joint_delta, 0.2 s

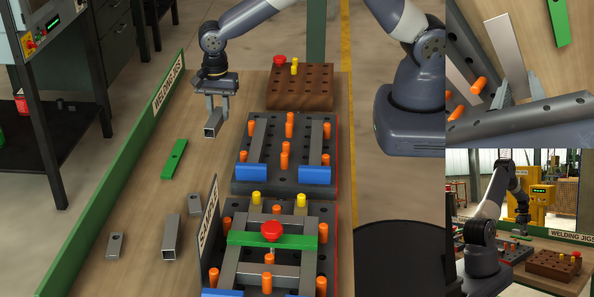R joints -13 52 67 0 61 -71, 596 119 93, 0 -1 -100, 99 -11 0, 30. Torso joints 526. Base. Camera 315 1428 842, 17 -82 -54, -98 -17 -6

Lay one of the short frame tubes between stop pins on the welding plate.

R493428588500486652490 B500500500
